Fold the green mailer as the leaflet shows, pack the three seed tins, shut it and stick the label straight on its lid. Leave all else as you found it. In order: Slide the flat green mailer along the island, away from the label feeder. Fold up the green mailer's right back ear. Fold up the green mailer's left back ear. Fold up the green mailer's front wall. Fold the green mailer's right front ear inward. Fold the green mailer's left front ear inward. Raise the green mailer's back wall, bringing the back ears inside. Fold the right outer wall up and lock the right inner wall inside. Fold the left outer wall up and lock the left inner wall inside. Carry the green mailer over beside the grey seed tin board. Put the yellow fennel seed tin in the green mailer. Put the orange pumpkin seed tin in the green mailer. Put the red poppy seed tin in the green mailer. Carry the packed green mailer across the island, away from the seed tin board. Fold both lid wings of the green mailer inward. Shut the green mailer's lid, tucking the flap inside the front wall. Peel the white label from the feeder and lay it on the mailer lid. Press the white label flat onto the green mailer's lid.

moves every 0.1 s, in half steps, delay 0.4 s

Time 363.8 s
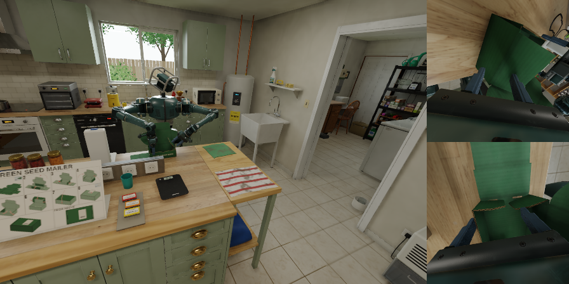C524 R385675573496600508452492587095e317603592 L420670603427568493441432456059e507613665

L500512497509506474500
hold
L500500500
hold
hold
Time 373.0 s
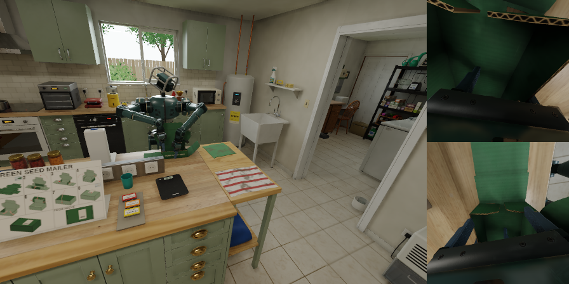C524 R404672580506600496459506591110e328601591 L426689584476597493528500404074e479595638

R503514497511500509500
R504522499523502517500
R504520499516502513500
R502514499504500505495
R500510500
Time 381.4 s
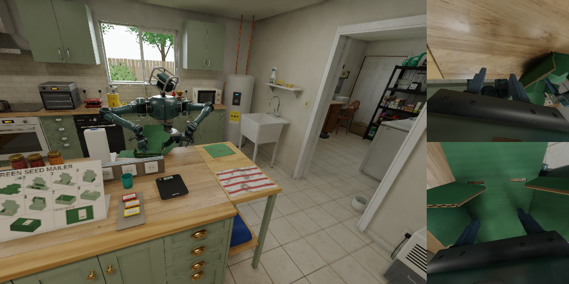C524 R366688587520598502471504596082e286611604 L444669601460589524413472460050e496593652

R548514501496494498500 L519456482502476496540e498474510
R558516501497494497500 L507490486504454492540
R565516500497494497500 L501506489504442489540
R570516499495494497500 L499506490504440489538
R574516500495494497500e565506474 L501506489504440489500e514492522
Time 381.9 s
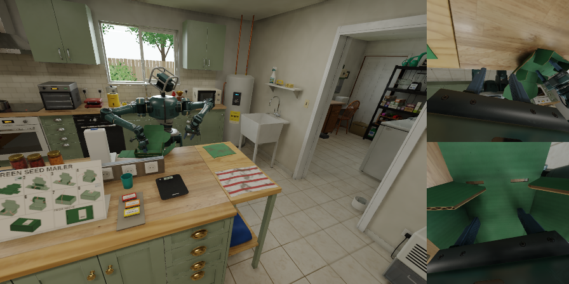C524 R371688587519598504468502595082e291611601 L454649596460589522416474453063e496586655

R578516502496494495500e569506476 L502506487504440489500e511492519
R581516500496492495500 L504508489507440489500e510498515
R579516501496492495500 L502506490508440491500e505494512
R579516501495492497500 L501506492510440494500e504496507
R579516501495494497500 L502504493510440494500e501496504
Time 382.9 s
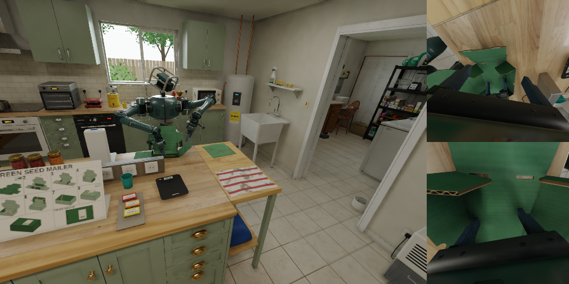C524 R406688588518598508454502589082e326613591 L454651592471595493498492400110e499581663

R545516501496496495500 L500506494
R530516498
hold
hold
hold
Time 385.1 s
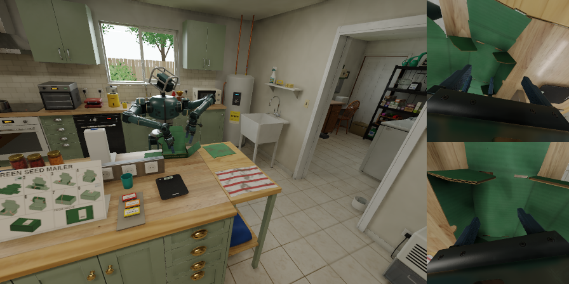C524 R420674588519598507448504585091e335607591 L454653589477597490536498407110e496580660

R446486532490498506500 L448554476500506500500
R461508531490500506500 L460564484500506500500
R478528527488500508500 L472570492500506500500
R494538518488498508500e519500497 L478568495498506501500
R503538510490498506500e527498498 L479564494498506501500
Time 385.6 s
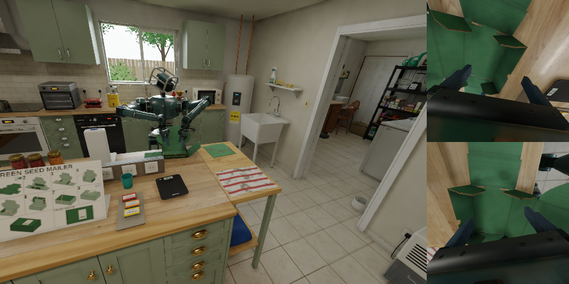C524 R406663595514599497447510584110e323597592 L438664582478597491531498405110e486585646

R504524505e520502499 L481558496500506500500
L482550497500506500500
L487542498
L496536501499502498488
L500522506
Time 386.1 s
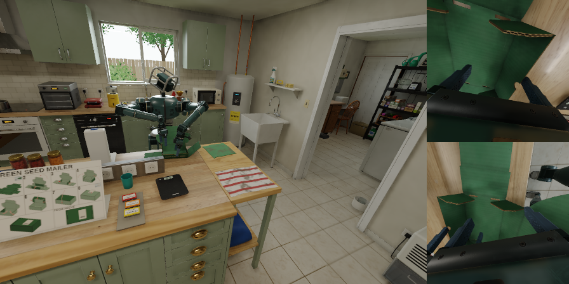C524 R403671600508599487446516583110e327597592 L430683580477597493525499403110e480595638

L499518511500500500476
R500502497500500500500 L499518511
L499516508496500498483
L498516510
L499516508
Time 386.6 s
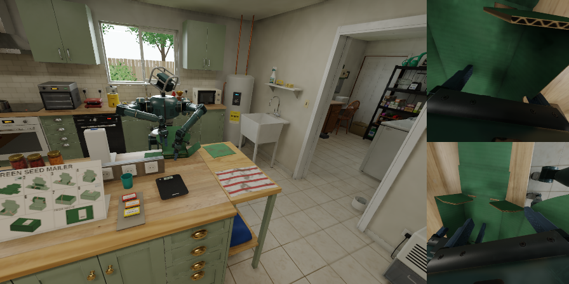C524 R402670600509599487446516583110e327597592 L428689581476597494522499403096e479598637

hold
hold
hold
R502506496500500500492 L500520503
R502510490500498500500 L501520502
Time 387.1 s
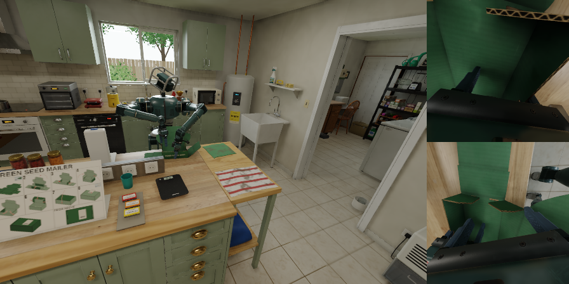C524 R402671600509599486446516583110e327597592 L427689583476597494522499403074e480597637

R504510489
R502508487 L501522502
R503502485501504502500
R501500476504510502500
R501498470504514502500
R503500466504516502500
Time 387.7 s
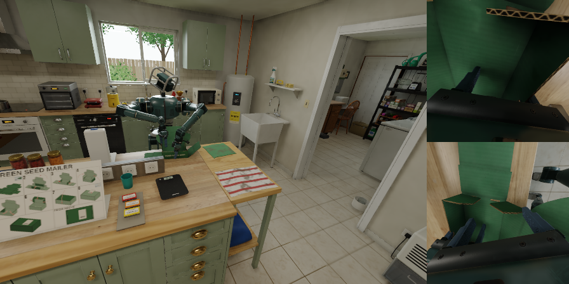C524 R403672598509599487445516582102e327598591 L427689583476597494522499403074e480597637

R502502465504518502500
R500504463501520502500
R499506464501520502500
R498508467501518502500
R500510472501518502500
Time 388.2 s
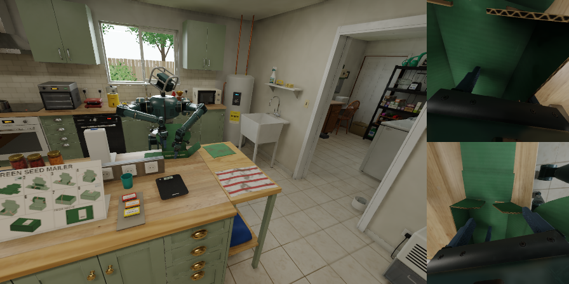C524 R403671593505599491454510588102e328599591 L427689583476597494522499403074e480597637

R498512476500518500500
R499512480498514501500
R500512484498510501500
hold
hold
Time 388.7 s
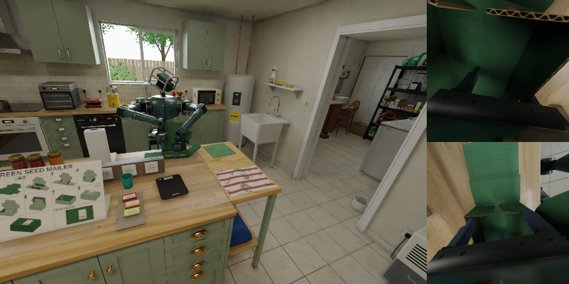C524 R402671585502600494471507595102e328600591 L427689583476597494522499403074e480597637

hold
R502510499499500498497 L500520500
L500520500493500498500
R502512499503502500500
R502514499506502500500 L501520502
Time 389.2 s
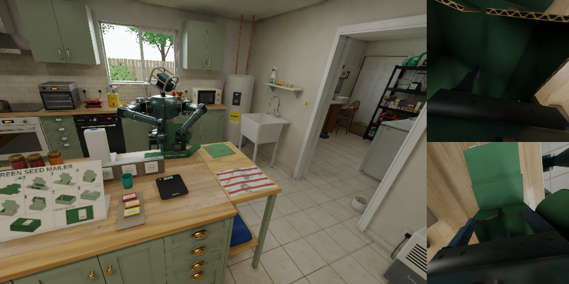C524 R402672583501600494475506597102e329600591 L427689583476597494522499403074e480597637

R503516497506502500500
R503520497504502502500
R502522499
R502526499
hold
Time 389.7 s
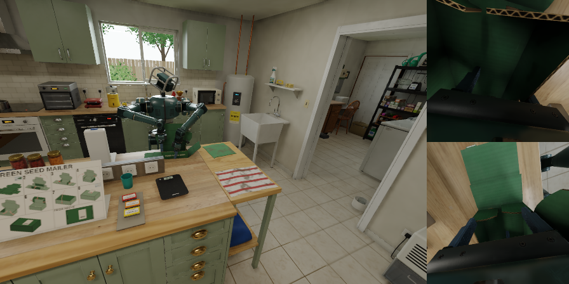C524 R402672583501600498474502597099e329602591 L427688583477597493522498403074e480596638

hold
L505498496
L509474492
R500526500503500500500 L516436491
L524410498
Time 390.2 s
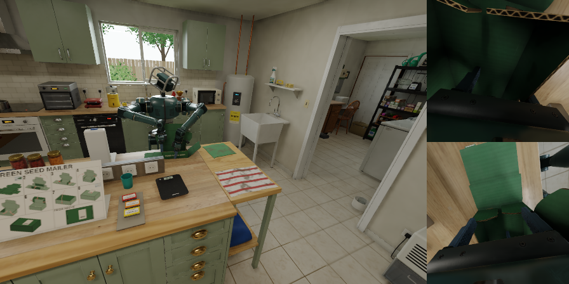C524 R402672583500600499475501597098e329602591 L427688583477597493522498403074e480597637

L538406505
L553414510498500501460
L578436515497508503460
L599460521493518504460
L607478527485538507460
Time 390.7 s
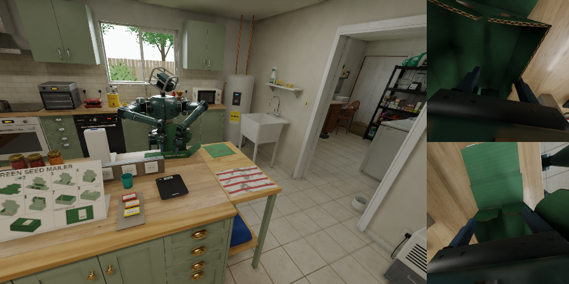C524 R402672583501600498475502597099e329602591 L431674583477597491522496403074e485587644

L605484531478554508462
L600486538475562511500
L594486546473564512500
L586486553472566510500
L578490555474566509500e531532574
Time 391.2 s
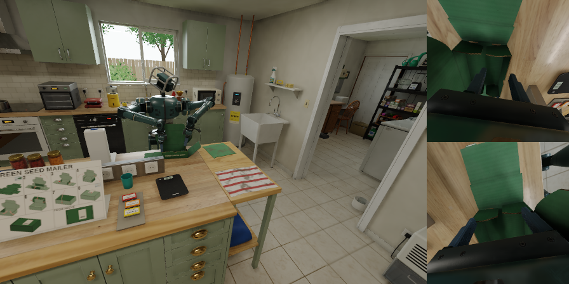C524 R402672583501600498475502597099e329602591 L455660589471595487503488401040e503588664

L567508551474564509500e521528558
L552528543472564510500
L532548528472566510500
L513560512474564509500
L503556503478552508500
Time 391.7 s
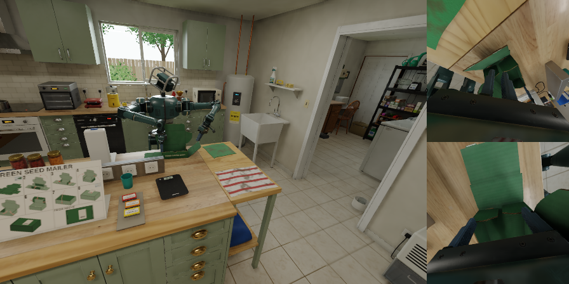C524 R402672583501600498475502597099e329602591 L478656603454588486451462422016e514599685

L500544500484538506500
L499526498490522503500
hold
hold
hold
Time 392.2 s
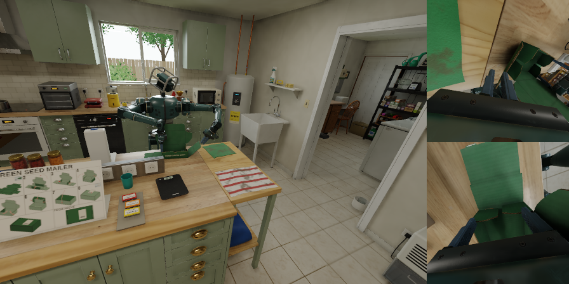C524 R402672583501600498475502597099e329602591 L483670608441580496424442471016e514607683

hold
R498526507 L486512496507498515510
R498526510 L469520495512496529520
L454508495514494532500
L446488496516494528516
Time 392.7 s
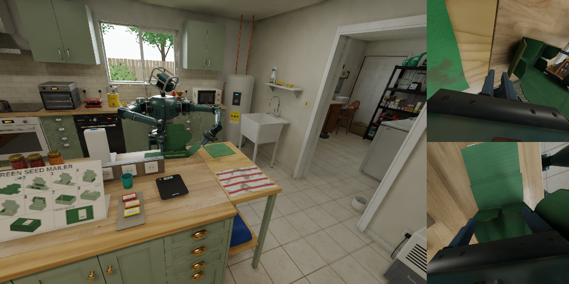C524 R402672583501600498475502597099e329602591 L483671609440580497423441475016e514608683

L453480500520496517500
L466482503521498509500
L482490500514500504500
hold
hold
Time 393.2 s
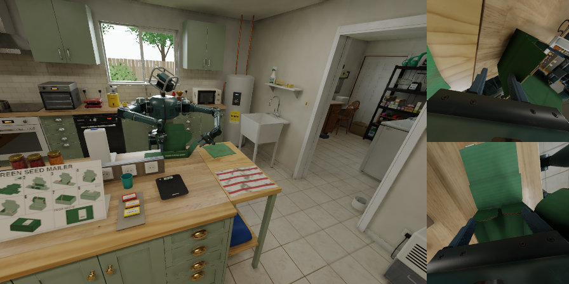C524 R402672583501600499475501597099e329602591 L472670608423564504440430462047e513612678

hold
L479492497500500500505e502486499
L457482492500500500510
L447482490
L451488489500500500503
L460496490
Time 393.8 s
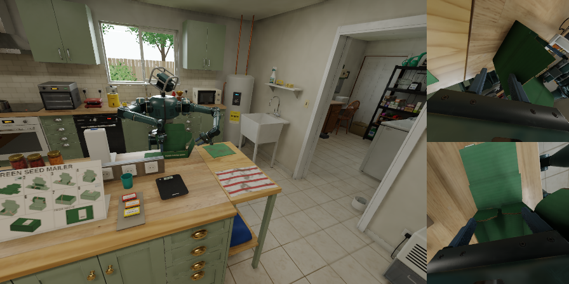C524 R402672583500600499475501597099e329602591 L469669609422562508441431458048e512611676

L468500490
L484502493
L495502497
hold
hold
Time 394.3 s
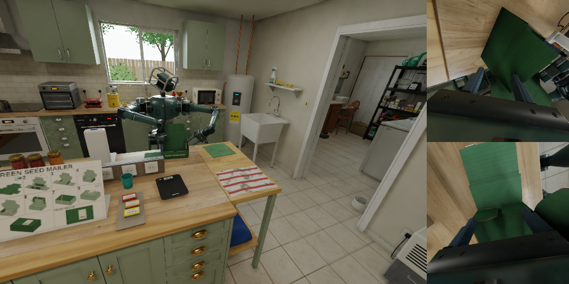C524 R402672583501600499475501597099e329602591 L456665607422562507441431458060e511609673

L496504495
L489506493
L485508492
L485508494
L490506495
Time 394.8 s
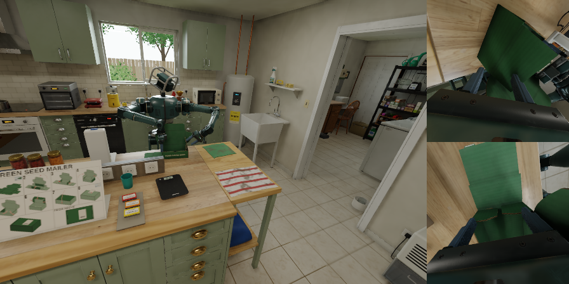C524 R402672583500600499475501597099e329602591 L454665606422562507441431458060e511609673

hold
hold
hold
L488510495
L477516491502500499500
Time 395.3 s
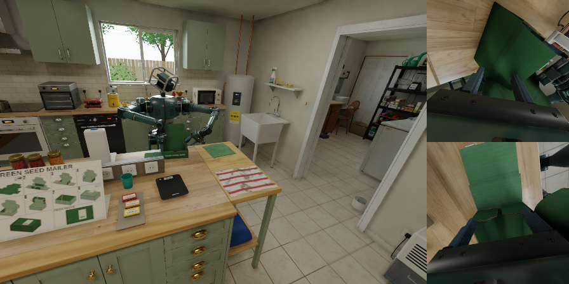C524 R402672583500600499475501597099e329602591 L452666605422562507441431458060e510610671

L474518491504504492500
L477518491504506483500
L482518491506512474500
L489520491509516464497
L495522491509516458500
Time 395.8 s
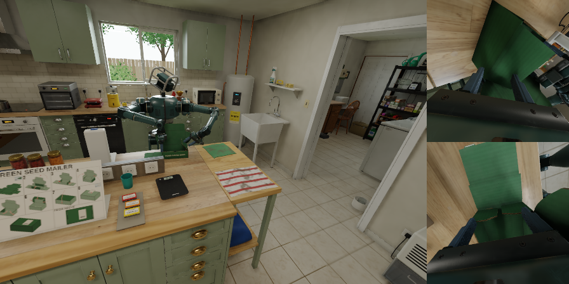C524 R402672583500600499475501597099e329602591 L447669604425565509438434458060e509610669

L498526491509516458495e458466444
L502526493510516463500e456468448
L501524492507514468500
L500516494503508482500
L503508497500502494500
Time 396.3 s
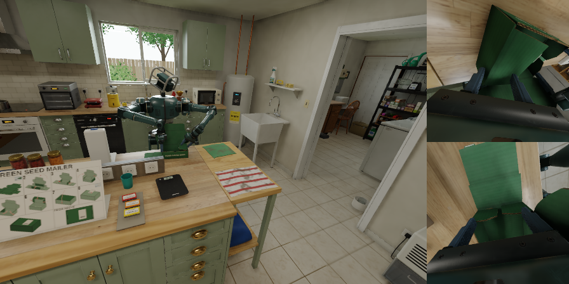C524 R402672583500600499475501597099e329602591 L445674603452585524415462464052e501603656

hold
hold
L505512496505504490492
L509518495510510478485
L509522495511510475500
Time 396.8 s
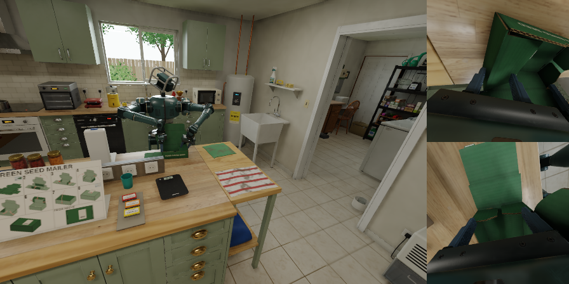C524 R402672583501600499475501597099e329602591 L445676602464589528409473468052e496599650

L508522494512512477500
L509530495525520468500
L514532498537524461487
L516520500539518472500
L507508502532510494490
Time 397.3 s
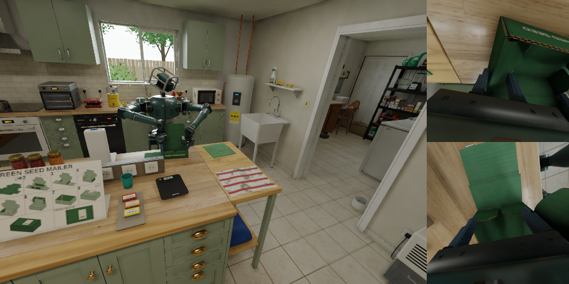C524 R402672583500600499475501597098e329602591 L447679602481591537404491474037e488599643

L507508505519504504490
L505510503508498509490
L503510503503490516490
L498508501500486518490
L498508501500492513492
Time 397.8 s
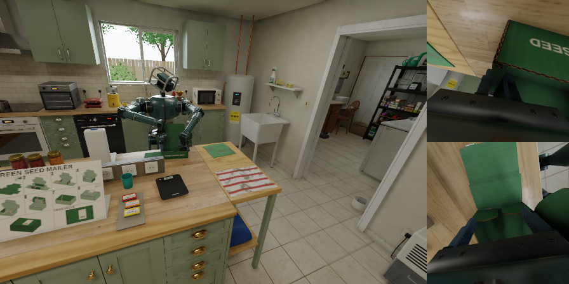C524 R402672583500600499476501597098e329602591 L450681602500580560402511485023e473606633

L497508503501498504494
L497508503501500502495
hold
L496508501501498502500
hold
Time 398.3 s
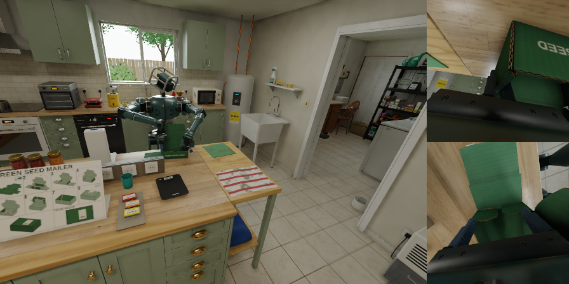C524 R402672583500600499476501597099e329602591 L451681603487579560402500478009e478607635

hold
L500522497501500502506
L502534493501502502500
L504546492
R500526503 L503550495501500502510
L502546499
L503530500
L503532503
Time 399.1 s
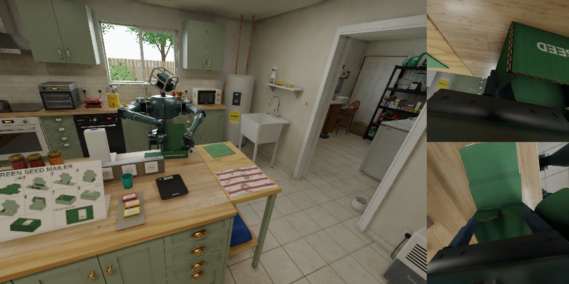C524 R402672584501600499476501597099e329602591 L451683602488580559402501479010e477609634

L504536505
L504536505513500502492
L504538507
hold
L504534507515500503496
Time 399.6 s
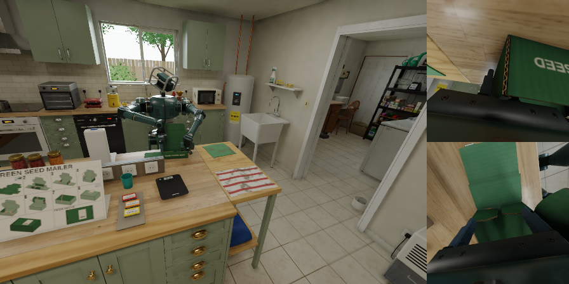C524 R402672584501600499476501597098e329602591 L451687601488583555402500479020e477610635

L502520509
L501506507
L499504508518498506497
L499504508517498504500
hold
